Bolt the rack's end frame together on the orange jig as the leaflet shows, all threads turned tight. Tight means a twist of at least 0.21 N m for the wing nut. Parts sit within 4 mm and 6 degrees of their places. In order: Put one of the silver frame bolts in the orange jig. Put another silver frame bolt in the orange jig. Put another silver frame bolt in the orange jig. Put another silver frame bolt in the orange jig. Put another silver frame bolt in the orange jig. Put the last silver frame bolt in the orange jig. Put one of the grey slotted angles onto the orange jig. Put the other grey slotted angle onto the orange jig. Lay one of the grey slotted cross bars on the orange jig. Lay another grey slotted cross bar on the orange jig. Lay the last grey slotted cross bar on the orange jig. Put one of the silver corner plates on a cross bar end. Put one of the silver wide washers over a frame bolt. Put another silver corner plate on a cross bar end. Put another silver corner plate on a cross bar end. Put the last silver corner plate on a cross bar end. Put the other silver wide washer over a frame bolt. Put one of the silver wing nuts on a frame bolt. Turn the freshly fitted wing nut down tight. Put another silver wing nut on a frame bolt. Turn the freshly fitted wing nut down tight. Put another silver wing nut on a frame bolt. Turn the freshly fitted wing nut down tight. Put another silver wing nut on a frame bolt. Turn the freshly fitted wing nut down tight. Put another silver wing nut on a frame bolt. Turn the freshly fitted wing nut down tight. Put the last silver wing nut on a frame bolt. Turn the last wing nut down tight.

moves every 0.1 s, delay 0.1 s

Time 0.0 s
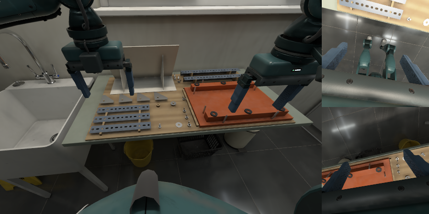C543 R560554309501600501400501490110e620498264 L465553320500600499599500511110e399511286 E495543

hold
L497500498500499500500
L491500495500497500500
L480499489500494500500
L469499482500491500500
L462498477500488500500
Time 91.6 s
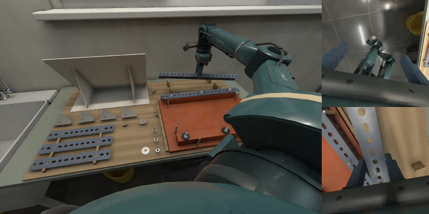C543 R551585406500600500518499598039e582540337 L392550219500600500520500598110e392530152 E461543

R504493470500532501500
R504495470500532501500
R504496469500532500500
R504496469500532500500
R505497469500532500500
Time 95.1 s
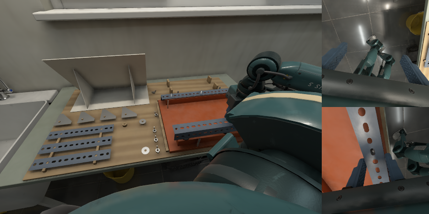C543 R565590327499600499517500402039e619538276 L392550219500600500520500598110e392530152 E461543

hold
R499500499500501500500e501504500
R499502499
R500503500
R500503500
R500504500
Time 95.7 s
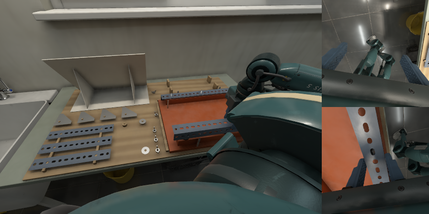C543 R565591327499600499516500401039e619539276 L392550219500600500520500598110e392530152 E461543

R500504500
R500504499
R500504499
R500504500
R500504500
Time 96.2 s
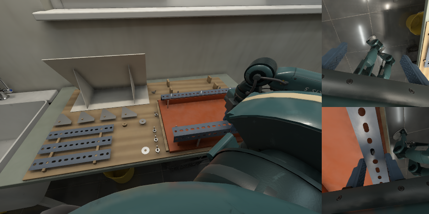C543 R565594327499600500517500401039e619539276 L392550219500600500520500598110e392530152 E461543

R500504500
R500504500
R500504500
R500504500
R500504500
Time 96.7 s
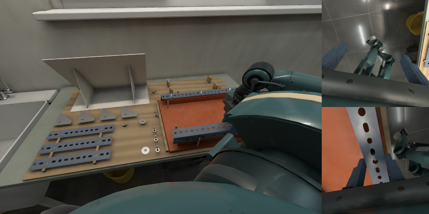C543 R565597327499600499516500401039e619538276 L392550219500600500520500598110e392530152 E461543

R500503500
R500503500
R500504500
R500504500
R499504500e501504500
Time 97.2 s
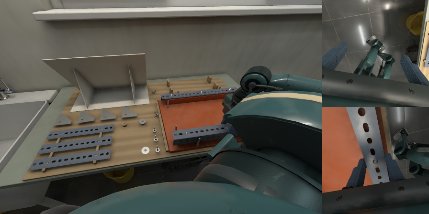C543 R565600328499600499516500401039e619538276 L392550219500600500520500598110e392530152 E461543

R500504499
R500504499
R500503500
R500502500
hold
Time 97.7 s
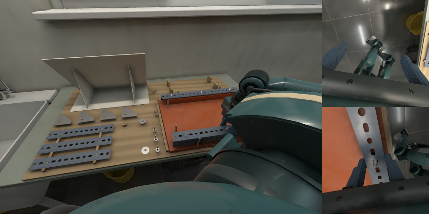C543 R565603328499600499516500401039e619539277 L392550219500600500520500598110e392530152 E461543

hold
hold
R499500500500500500510
R499500500500500500507
hold
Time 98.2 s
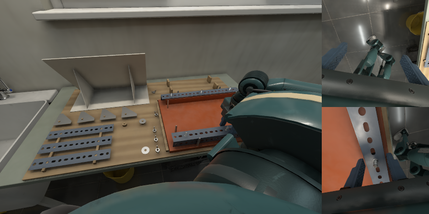C543 R565603328499600500516500401047e619538277 L392550219500600500520500598110e392530152 E461543

hold
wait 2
R500493500
R499485500
R495473502500497500500
R488465505500492500500
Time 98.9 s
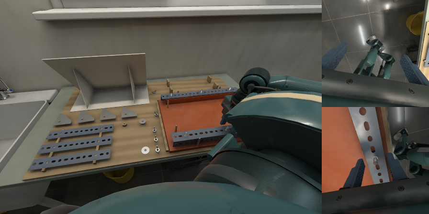C543 R565598328499600499517500401046e619538277 L392550219500600500520500598110e392530152 E461543

R473472510500483500500e496502536
R459485513500475500500e490503555
R451497511500470500500e484501561
R449505506499468500500
R448507499499468501500
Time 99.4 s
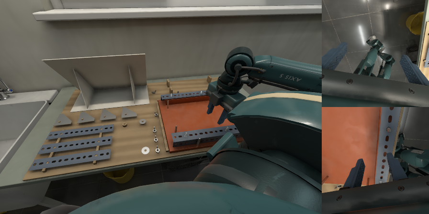C543 R545589332500600500556500417046e612539305 L392550219500600500520500598110e392530152 E461543

R448506494500469501500
R449506491500469501500
R449506489500469501500
R450506488500469501500
R450506487500469501500e449502540
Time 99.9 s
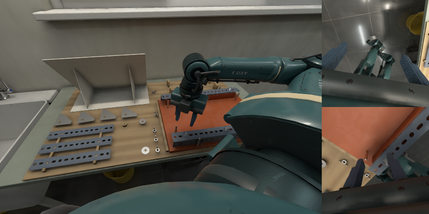C543 R517592328500600499593500463046e589540332 L392550219500600500520500598110e392530152 E461543

R450506486500470501500e445501535
R450506486500470501500e442503529
R450506487500469501500e441504523
R450506487500469501500e440502517
R450506487500470501500
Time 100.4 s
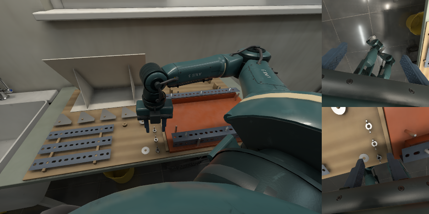C543 R490596321500600499598500521046e557541347 L392550219500600500520500598110e392530152 E461543

R450506487500470501500
R450506487500470501500
R450506487500470501500
R450506487500469501500
R450507487500469501500
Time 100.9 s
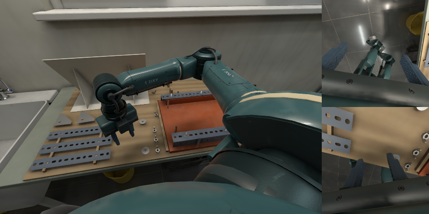C543 R462599313501600499570500572046e526544346 L392550219500600500520500598110e392530152 E461543

R451507487500470501500
R451506487500470501500
R450506487500470501500
R451508488500470502500
R453509489500471502500
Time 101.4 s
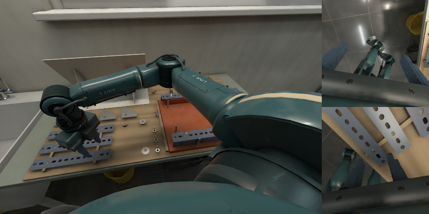C543 R435603306501600500518500598046e500546336 L392550219500600500520500598110e392530152 E461543

R458510490500474501500
R470511493500482501500
R484510497500490501500
R494505500
hold
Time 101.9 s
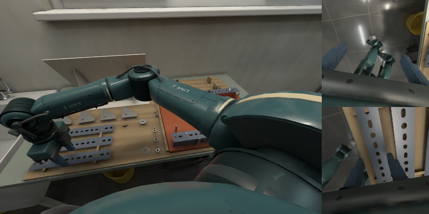C543 R418608301501600500483500599046e488548326 L392550219500600500520500598110e392530152 E461543

hold
R500500501500500500500
hold
hold
R500504501
R500509503
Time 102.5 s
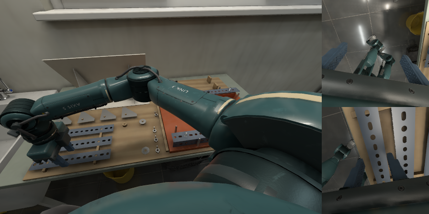C543 R418608302500600500483500599046e488548326 L392550219500600500520500598110e392530152 E461543

R501512503
R501513502
R500510501
R500505500
R500502500
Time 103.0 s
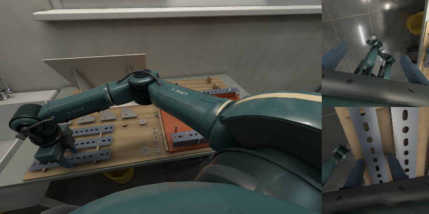C543 R418614303500600500483500599046e489551326 L392550219500600500520500598110e392530152 E461543

hold
R500500500500501500460
R500500500500501500460
R500500500500500500460
hold
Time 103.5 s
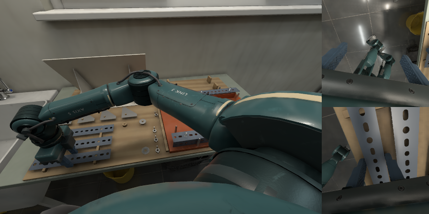C543 R418614303500600500484500599039e489551326 L392550219500600500520500598110e392530152 E461543

hold
hold
R500493500
R502484501
R512473504500503500500
R524466508500506500500
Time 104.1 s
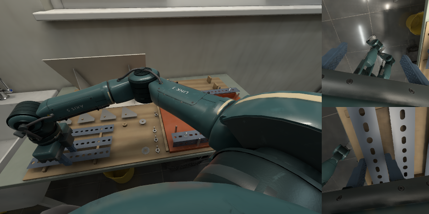C543 R421608304500600500485500599039e491548328 L392550219500600500520499598110e392530152 E461543

R535470513500509500500
R544478516500512500500
R549486517500513499500
R551491518500513499500
R552494518500513499500
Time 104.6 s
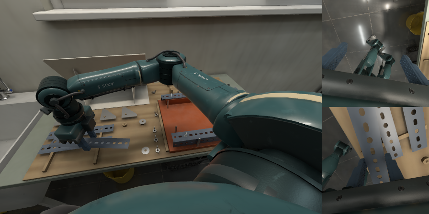C543 R444597312499600500507500600039e512542342 L392550219500600501520499598110e392530152 E461543

R552495518499513499500
R552496517499513499500
R552496517500513499500e556495508
R552496518500514499500e556493503
R552496518500514499500
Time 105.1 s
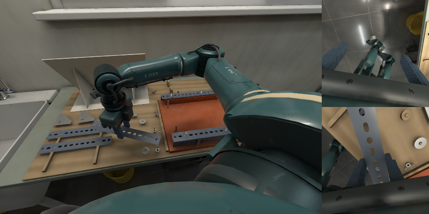C543 R472594322500600500531500595039e542540348 L392550219500600500520499598110e392530152 E461543

R552496518500513499500
R551496518500513499500
R551496518500513499500
R551496518500513500500
R551496518500513500500
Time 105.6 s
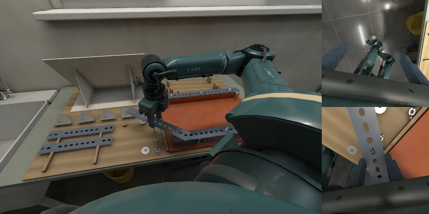C543 R500592332499600500554501584039e575540341 L392550219500600500520499598110e392530152 E461543

R551495517500513499500
R551495517500513499500
R551496518501513499500
R551496518501513499500
R551495518500513499500
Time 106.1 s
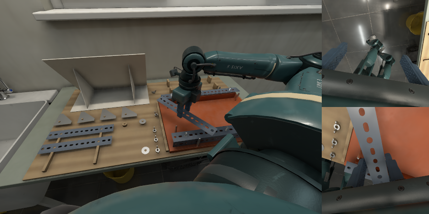C543 R528590342500600500573500568039e601539322 L392550219500600500520499598110e392530152 E461543

R551495518500513499500
R551496518500513500500e523502465
R551496517500513500500e519503467
R551495517501513499500e515502471
R551495518501513499500e511500476
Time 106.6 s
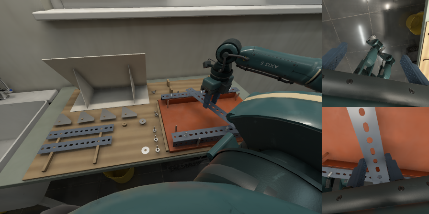C543 R556588352499600500588501548039e613539303 L392550219500600500520499598110e392530152 E461543

R551496518500513499500e507501480
R551497517500513499500e506502483
R550499517500513499500e504501488
R548503517501512500500e503500491
R543507515501511500500e501500494
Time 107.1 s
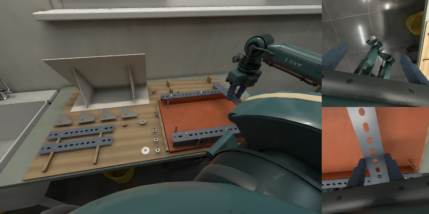C543 R584587361499600500597501525039e616540294 L392550219500600500520499598110e392530152 E461543

R529511510500508499500
R514512505500504499500
R504508502
hold
hold
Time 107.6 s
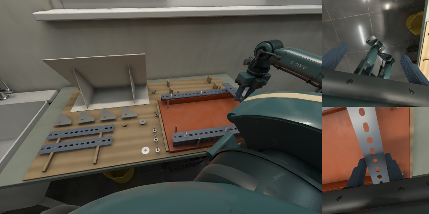C543 R592592364500600500599500517039e616540294 L392550219500600500520500598110e392530152 E461543

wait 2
R504500501
R510501502
R517503503
R520506504
R515508503
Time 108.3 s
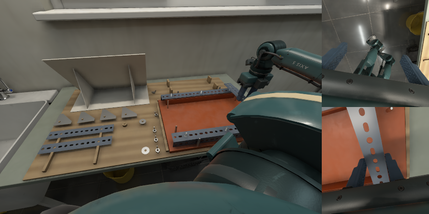C543 R598593366500600500599500517039e616539293 L392550219500600500520500598110e392530152 E461543

R506509501501500500500
R502505500
hold
hold
R499500500
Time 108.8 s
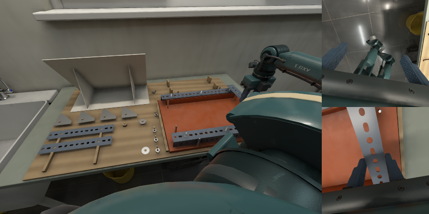C543 R601596366500600501599500517039e616539293 L392550219500600500520500598110e392530152 E461543

hold
R499501500
R500502499500501501500
R500503499
R500504499
R499504500
R500504500
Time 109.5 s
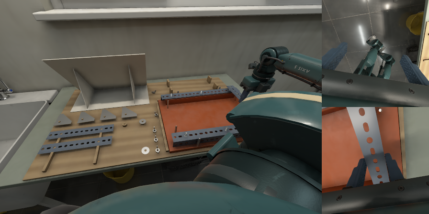C543 R600598366499600500599501516039e617539293 L392550219500600500520500598110e392530152 E461543

R500505500e499504501
R500505500
R500504500
R500504500
R500504500
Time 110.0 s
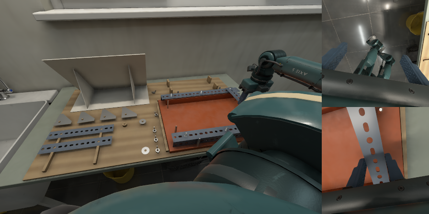C543 R600601366499600501599501516039e616540293 L392550219500600500520500598110e392530152 E461543

R500503500
hold
hold
hold
R500500500500500500510
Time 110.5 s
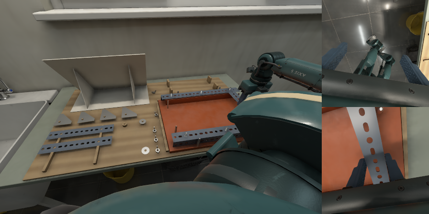C543 R600602366499600501599501516039e616540293 L392550219500600500520500598110e392530152 E461543

R500500500500500500507
hold
hold
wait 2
R499493500
R496486499500499500500
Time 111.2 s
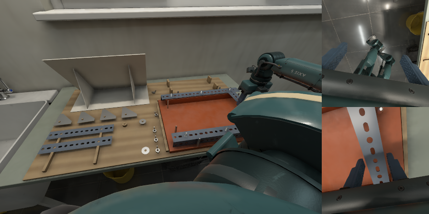C543 R600602366499600500599501516046e616540293 L392550219500600500520500598110e392530152 E461543

R480485495500495500503
R462488491499491500500
R452494488499488500500e498502504
R448499487500487500500e498502508
R447501487500487500500e496501512
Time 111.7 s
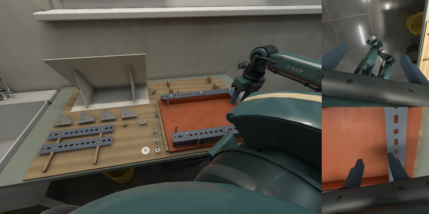C543 R583596361499600500595501531049e616540295 L392550219500600500520500598110e392530152 E461543

R447503487500488500500e495500516
R447503487500488501500e492500521
R447503487499487501500e490500525
R448503487499487500500
R447503487499487500500
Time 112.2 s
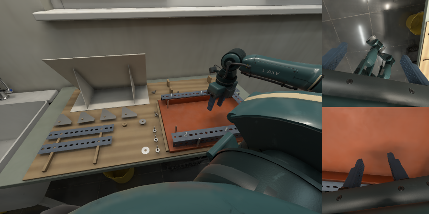C543 R554597354500600500585500553049e610540307 L392550219500600500520500598110e392530152 E461543

R447503487500487501500
R447503486500487501500
R447503486500487501500
R447503487499488501500
R447503487499488500500
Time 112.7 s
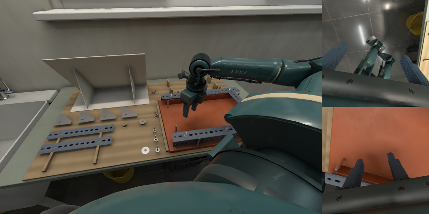C543 R525598346500600500569500572049e595540327 L392550219500600500520500598110e392530152 E461543

R448503487500487500500e457499536
R448503487500487501500e454499531
R447503487500487501500e451500528
R448503487500487500500e448502524
R448502487500487501500e446501519
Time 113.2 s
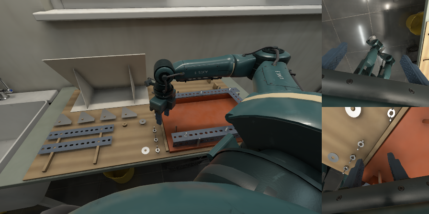C543 R496600339500600500550500587049e568540344 L392550219500600500520500598110e392530152 E461543

R448503487500488501500e447500515
R448503487500488501500
R447502487500487500500
R447503486500487500500
R448503486500487501500
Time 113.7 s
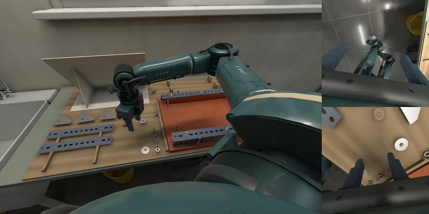C543 R468601331501600500527500596049e537540348 L392549219500600500520500598110e392530152 E461543

R448503487500487501500
R447503487500487501500
R447503487500487501500
R448504487500488501500
R449505488500488501500
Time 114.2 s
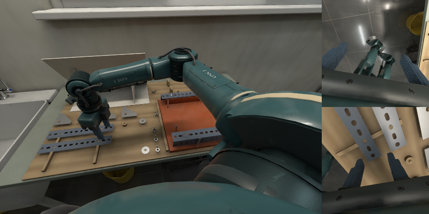C543 R439602324501600499503501600049e508543340 L392549219500600500520500598110e392530152 E461543

R451506489501488501500
R455507490501489501500
R467509493500492500500
R481509496500495500500
R493506500
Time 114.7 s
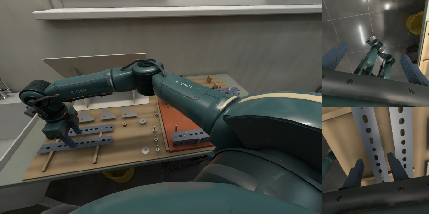C543 R416606318501600499484501599049e489546327 L392550219500600500520500598110e392530152 E461543

R499502501
hold
hold
R500504500
R500509500
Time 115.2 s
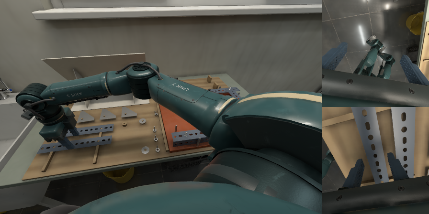C543 R415607318500600500483500599049e489546327 L392549219500600500520500598110e392530152 E461543

R500512500
R500512500
R500509500
R500505500
hold
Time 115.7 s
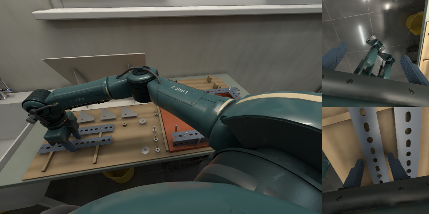C543 R415613318500600500483500599049e488549326 L392549219500600500520500598110e392530152 E461543

hold
R500500500500501500460
R500500500500501500460
R500500500500500500460
R500500500500500500460
